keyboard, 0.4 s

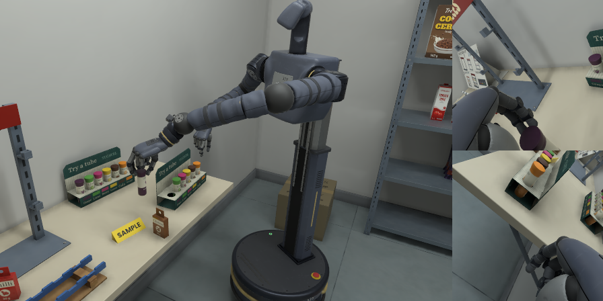R -84 659 1525, 0 100 0, -43 0 -90, 34, tips 15 13 124, 15 80 125, 7 43 75, -10 40 66, -21 39 59. L -268 503 982, -24 97 -1, 90 22 38, 26, tips 15 -23 124, 24 -65 125, 6 -65 125, -10 -43 56, -22 -42 51. Base. Camera 1502, 1 39 92, 100 -4 0

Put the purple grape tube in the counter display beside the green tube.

R> d1 w4 L> a4 r1 w5 e1 x14 B 0 0 -0.1
